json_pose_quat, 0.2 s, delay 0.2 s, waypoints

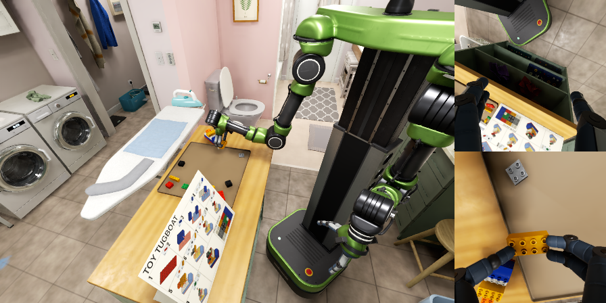R 307 -575 82, 0 0 -100, 84 54 -1, 44, tips 0 -31 129, 12 30 131, -12 30 131. L 360 211 164, 4 -40 -92, 56 77 -31, 126, tips 0 75 145, 12 -74 147, -12 -74 147. Base. Camera 787 325 880, -37 -66 -65, -84 54 -6
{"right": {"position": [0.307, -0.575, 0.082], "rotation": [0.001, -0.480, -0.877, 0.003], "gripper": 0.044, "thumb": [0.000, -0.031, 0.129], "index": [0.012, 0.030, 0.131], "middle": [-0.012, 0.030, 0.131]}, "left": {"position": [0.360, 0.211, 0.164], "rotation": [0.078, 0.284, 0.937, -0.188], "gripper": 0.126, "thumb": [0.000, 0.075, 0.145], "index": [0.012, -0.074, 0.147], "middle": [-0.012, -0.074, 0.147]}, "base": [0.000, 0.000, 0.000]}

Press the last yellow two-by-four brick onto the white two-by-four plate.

{"right": {"position": [0.298, -0.646, 0.085], "rotation": [-0.015, -0.576, -0.817, 0.013], "gripper": 0.029, "thumb": [0.000, -0.017, 0.123], "index": [0.012, 0.018, 0.127], "middle": [-0.012, 0.018, 0.127]}, "left": {"rotation": [0.077, 0.279, 0.939, -0.183]}}
